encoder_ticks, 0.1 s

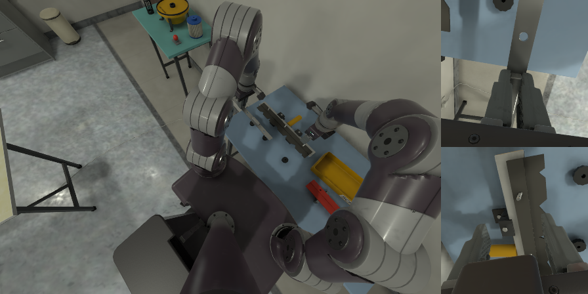R joints -25 22 25 89 -10 35 132, 474 -18 143, 18 -3 -98, -97 15 -18, 62. L joints 22 14 33 98 1 34 58, 396 323 114, 0 -1 -100, -99 16 0, 12. Torso joints 703. Base. Camera -19 44 733, 26 27 -93, 73 -69 0
1760,2301,2333,3062,1932,2450,3547,62,2298,2207,2425,3169,2055,2438,2714,12,703,0,0,2048

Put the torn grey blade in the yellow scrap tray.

1687,2350,2317,3005,1931,2484,3617,62,2310,2208,2426,3169,2051,2437,2705,0,703,0,0,2048
